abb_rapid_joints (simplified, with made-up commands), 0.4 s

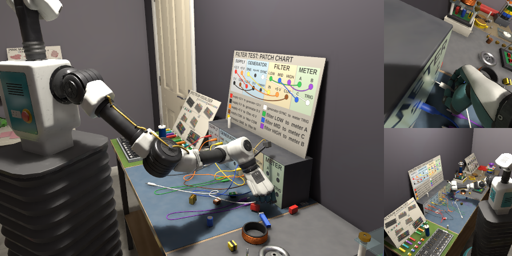R joints 1 51 70 20 -77 126, 328 -698 32, 34 -6 -94, -60 -78 -17, 0, tips 18 37 105, 18 57 107, 6 45 63, -10 43 56, -22 42 51. Torso joints 446. Base. Camera -617 -922 637, 83 47 -32, 48 -88 -3
MoveAbsJ [1.5,50.6,69.7,19.6,-77.0,126.2], v10, fine, tool0;
g_MoveTo 0.0;
Set_thumb [18.2,37.1,105.4];
Set_index [18.5,57.3,107.4];
Set_middle [6.5,44.7,62.6];
Set_ring [-10.0,42.8,55.9];
Set_little [-22.2,41.6,50.8];
Set_torso [445.7];
Set_base [0.0,0.0,0.0];

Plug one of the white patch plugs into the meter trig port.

MoveAbsJ [5.8,50.0,66.0,20.1,-79.2,120.4], v50, fine, tool0;
Set_thumb [19.4,54.2,95.4];
Set_index [21.7,40.0,96.0];
Set_middle [6.5,44.5,63.2];
Set_ring [-10.1,42.9,55.8];
Set_little [-22.0,41.6,50.8];
Set_base [0.1,0.2,0.0];
